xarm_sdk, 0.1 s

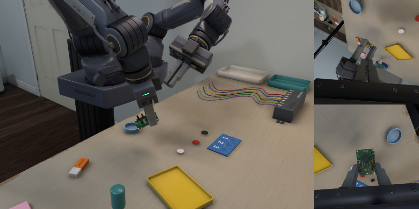R 413 -368 101, 7 31 -95, -72 67 17, 39. L 434 -304 181, -22 -74 -64, 93 4 -37, 4. Camera 740 -876 406, -47 78 -41, 85 52 1
right.set_servo_cartesian([412.6, -368.0, 100.8, 170.0, 15.4, -135.7])
right.set_gripper_position(300)
left.set_servo_cartesian([433.8, -304.1, 180.9, -150.2, 42.7, 113.5])
left.set_gripper_position(34)

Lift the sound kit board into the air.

right.set_servo_cartesian([409.2, -383.3, 106.7, 173.0, 18.1, -125.3])
right.set_gripper_position(0)
left.set_servo_cartesian([425.3, -329.3, 183.4, -157.2, 50.2, 102.8])
left.set_gripper_position(4)
